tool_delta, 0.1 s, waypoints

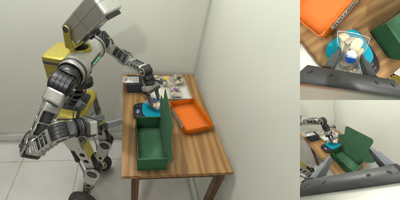R -116 629 636, 72 29 63, 69 -41 -59, 110. L 90 885 1070, 31 91 -29, -69 0 -72, 57. Base. Camera 971, 4 63 77, 100 -7 0

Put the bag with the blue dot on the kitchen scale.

R500499499 L497505515500500500499 B500500500
